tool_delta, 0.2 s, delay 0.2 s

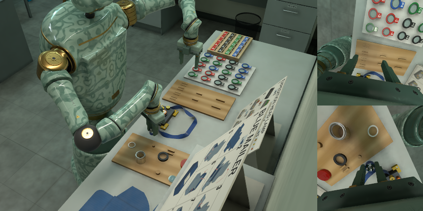R -41 981 908, 0 100 -1, -62 0 79, 27. L 131 897 1263, 0 100 0, 86 0 -50, 68. Base. Camera 1049, -1 68 73, 100 2 0

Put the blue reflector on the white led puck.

R406560489500499477491 L500500500 B500500500
